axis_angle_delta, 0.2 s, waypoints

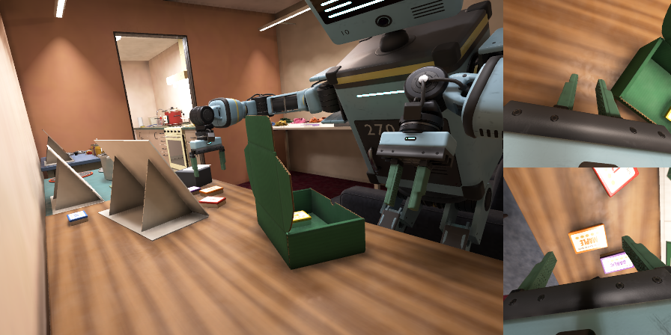R 446 -549 100, -1 0 -100, 100 3 -1, 107. L 452 190 133, 50 3 -87, 4 -100 -1, 30. Base. Camera 930 436 321, -55 -81 -21, -81 58 -11

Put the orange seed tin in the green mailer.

right position: 0.2 -1.4 -0.1; rotation: -0.40 -0.41 0.82 1.1
left position: 0.0 0.0 0.0
base: 0.0 0.0 0.0
